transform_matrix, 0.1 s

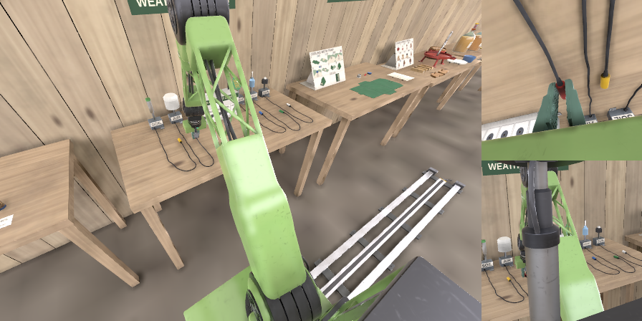R 899 -115 24, 34 -2 -94, 7 100 0, 14. Base. Camera 10 150 670, 62 -40 -68, -54 -84 0
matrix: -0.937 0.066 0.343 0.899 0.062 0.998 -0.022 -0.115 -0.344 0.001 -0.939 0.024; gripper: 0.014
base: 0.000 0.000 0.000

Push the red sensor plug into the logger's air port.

matrix: -0.938 0.052 0.343 0.913 0.049 0.999 -0.017 -0.117 -0.344 0.000 -0.939 0.058; gripper: 0.000
